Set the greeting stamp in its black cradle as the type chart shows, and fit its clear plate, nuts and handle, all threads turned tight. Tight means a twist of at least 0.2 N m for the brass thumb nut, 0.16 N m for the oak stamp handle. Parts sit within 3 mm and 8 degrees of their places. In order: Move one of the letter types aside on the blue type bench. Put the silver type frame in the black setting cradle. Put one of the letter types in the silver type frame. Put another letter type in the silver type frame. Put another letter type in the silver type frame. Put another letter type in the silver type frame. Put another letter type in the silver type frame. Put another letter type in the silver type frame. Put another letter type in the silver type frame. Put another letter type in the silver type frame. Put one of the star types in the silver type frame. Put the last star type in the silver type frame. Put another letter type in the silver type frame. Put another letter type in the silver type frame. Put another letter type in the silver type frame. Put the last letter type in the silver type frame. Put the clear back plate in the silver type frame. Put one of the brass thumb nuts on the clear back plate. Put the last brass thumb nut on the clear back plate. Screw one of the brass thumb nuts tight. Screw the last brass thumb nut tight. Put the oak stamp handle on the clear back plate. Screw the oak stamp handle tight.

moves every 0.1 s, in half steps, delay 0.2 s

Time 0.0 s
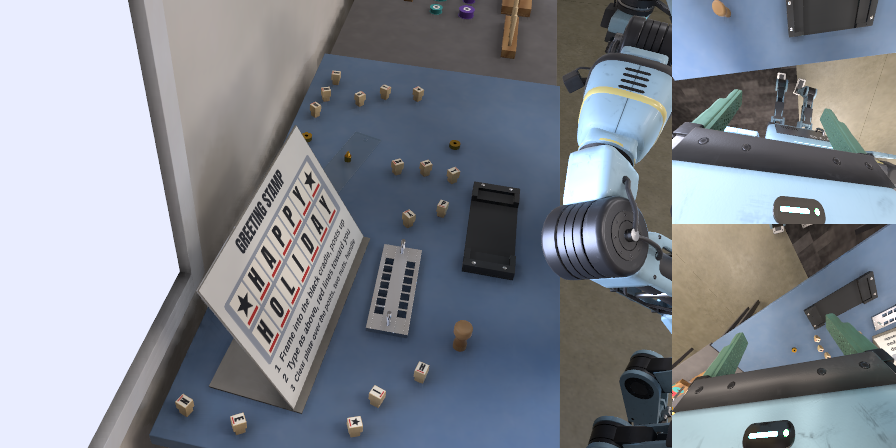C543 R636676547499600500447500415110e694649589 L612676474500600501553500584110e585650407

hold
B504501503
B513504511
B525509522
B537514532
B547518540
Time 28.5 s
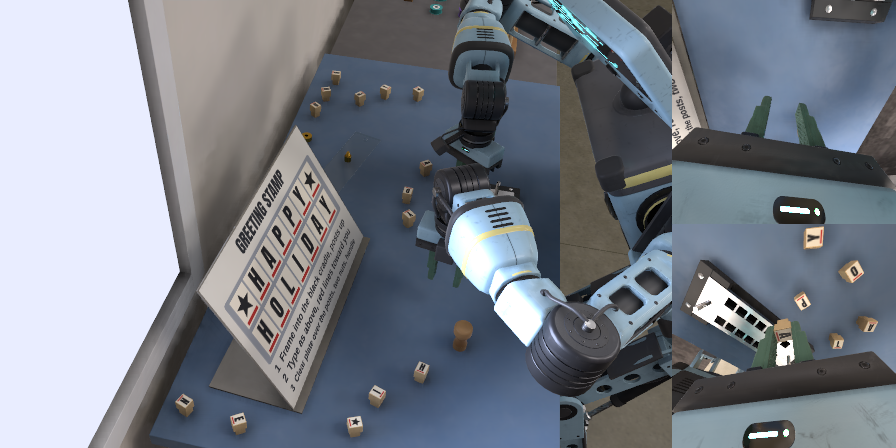C543 R575735523499600500420499560021e583667598 L551735460500600501592500460035e587688391

R529516466498450499500e487516468 L436500397499510502500
R512526484500476500500e491514480 L436500397499510502500
R505520496e495510492 L436500397499510502500
R501506498500498500500 L436502400499508502500
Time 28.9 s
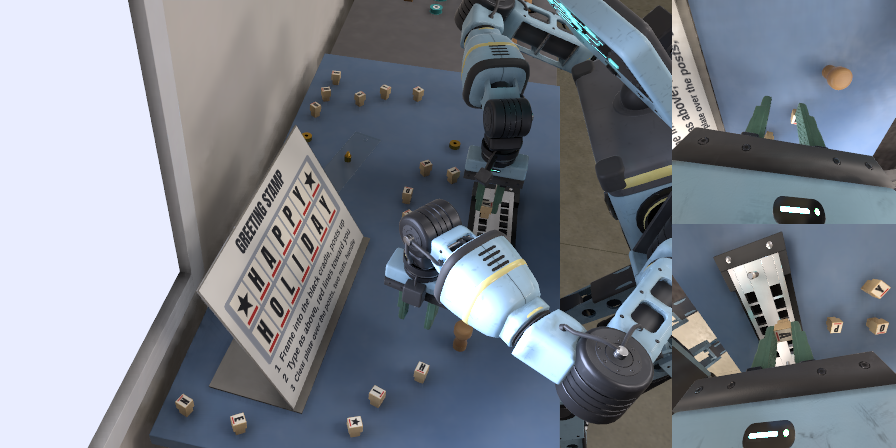C543 R582737515499600500403499524021e580669591 L539735439500600501589501454035e593689385

L445514412499508502500
L456526431499508502500
L474534462
L489532488
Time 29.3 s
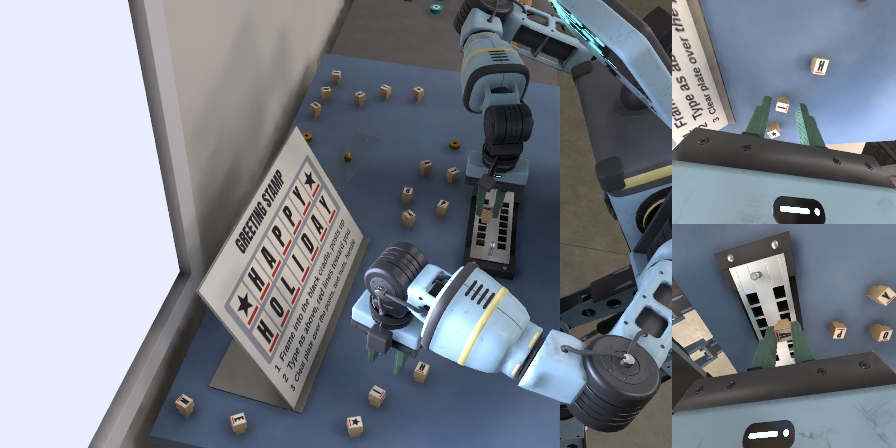C543 R582739514499600500402499521021e580671590 L527737418500600501586501449035e595691383

L497520501
L499506502
hold
hold
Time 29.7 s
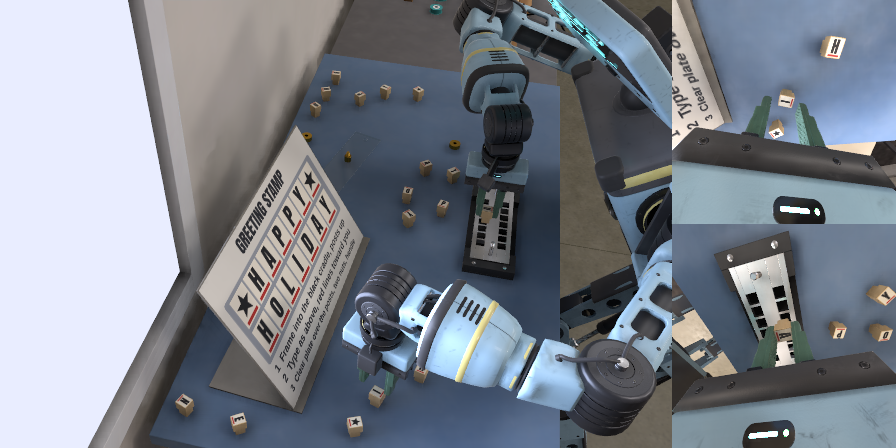C543 R582739514499600500402499522021e580671590 L524743415500600501585501448035e595693383

R499514502
R496526502
R496530502
R499530502 L500502500
R502528501 L502516497
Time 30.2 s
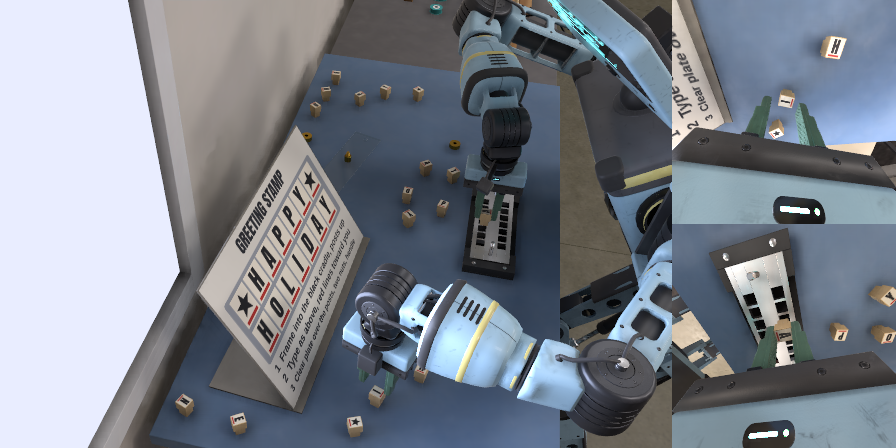C543 R581742514499600500402499522021e579673590 L524743415499600501585501448035e595693383

R500524500 L505532496
R500516500 L505538496e505504496
R500506500500500500511 L501532498500500500475
L500518500
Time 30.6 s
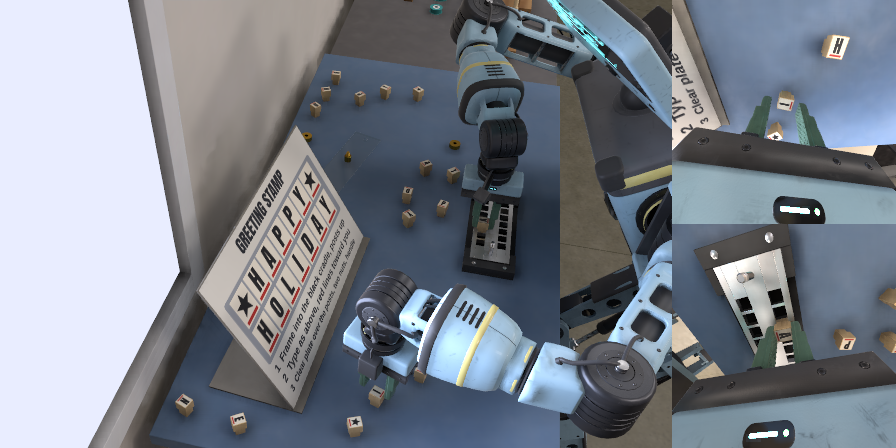C543 R581748515499600500402499522021e578676589 L525746415500600501585501448035e595695383

hold
L498502499
hold
R498502499 L500502500
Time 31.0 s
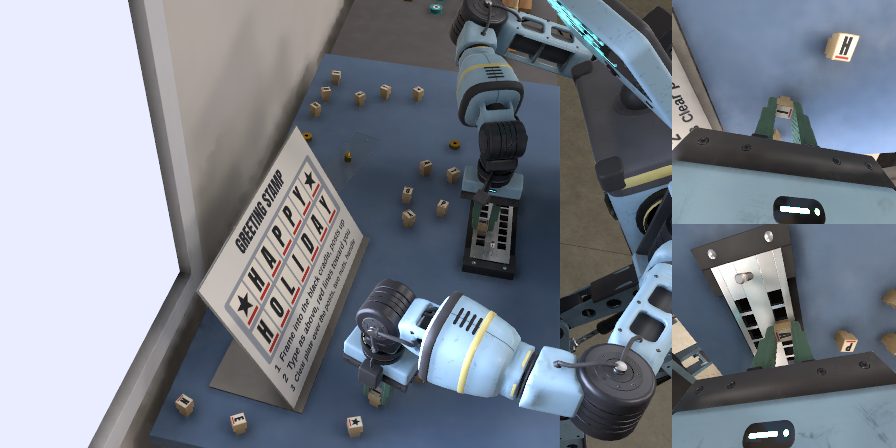C543 R581748515499600500402499522022e578676589 L525750414500600501585501448021e596695383

R498498499 L500500500
R500482500 L500484500
R501460503 L503464502
R498432511 L510438514500498500500
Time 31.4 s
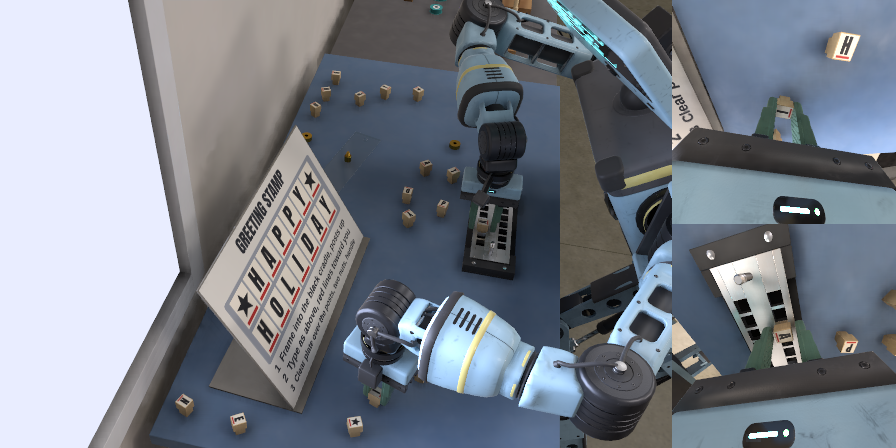C543 R581748515500600500402500522032e578676589 L525750414500600501585501448021e596695383

R497412524 L518422531500496500500
R492416557e529460562 L538432560498494499500
R488436592e539472594 L556454586498492499500
R483464615e547492611 L565476599501492498500
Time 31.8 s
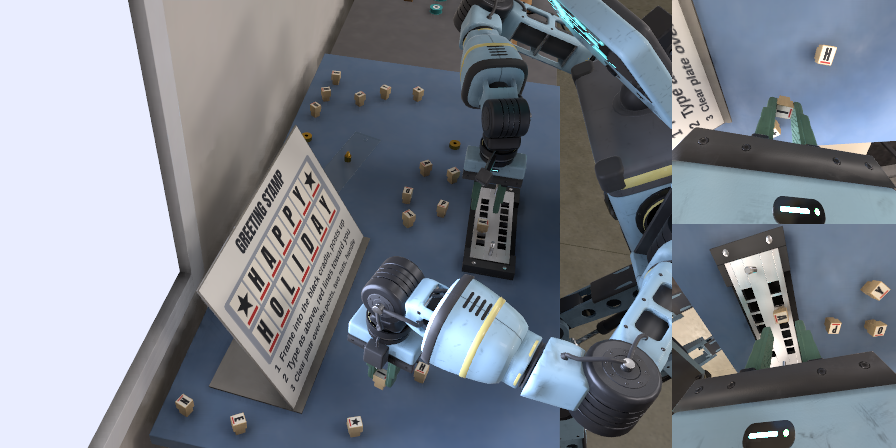C543 R581732519499600500402499522032e583667598 L528736419499600501586501450021e596691383

R482490624 L567494603501490498500
R482502624 L568502605501490498500e478492516
R482506624 L568502605501490498500e474488526
R484506618 L570500606501490498500e464486534
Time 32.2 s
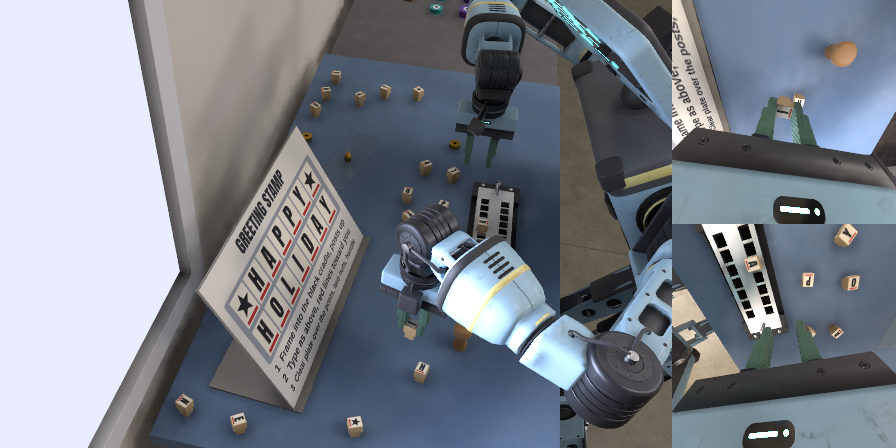C543 R578725541499600499402499522032e591668617 L540732438499600500589501455021e595689384

R486506600 L570502606501490498500e457486541
R489502573 L569500604501490498500
R492502545 L567500603501490498500
R496502521 L568502605501492498500
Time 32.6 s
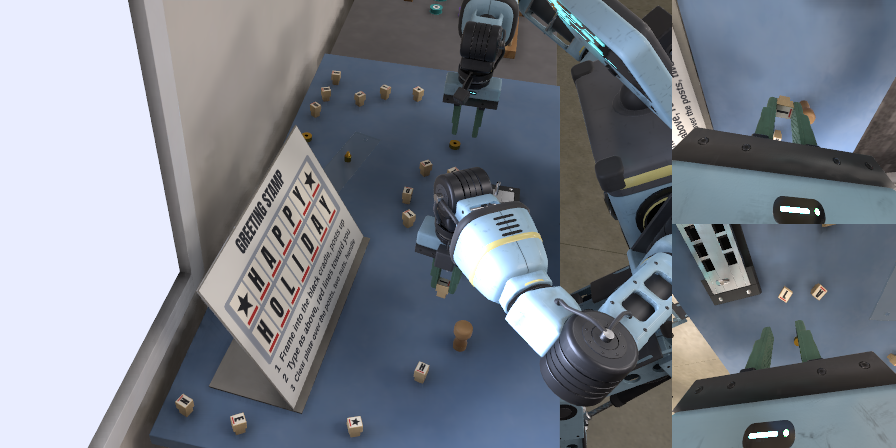C543 R575726568500600499402500522032e608675639 L558732464499600500593501463021e584685394

R498500506 L566502604501492498500e445478586
L567500603501490498500e448476595
L567500603501490498500e454474606
L566500604501490498500
